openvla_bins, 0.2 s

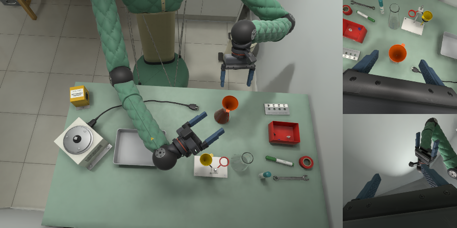R 145 33 808, 81 -59 5, -42 -51 75, 99. L 269 -129 945, 3 82 57, -100 3 1, 99. Camera 1149, -1 -35 -94

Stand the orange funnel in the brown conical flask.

128 128 128 128 128 128 230 128 118 117 128 128 128 230
